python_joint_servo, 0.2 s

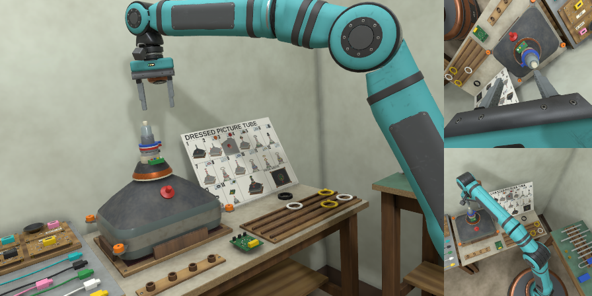R joints -33 19 63 -1 98 55, 711 419 384, 1 -1 -100, 38 93 0, 65. Camera -206 680 433, 88 -43 -20, -45 -89 -10
arm.servo_j([-0.576, 0.324, 1.093, -0.014, 1.713, 0.963])
arm.gripper.move(0.065)

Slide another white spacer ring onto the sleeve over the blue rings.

arm.servo_j([-0.524, 0.234, 1.280, -0.012, 1.616, 0.843])
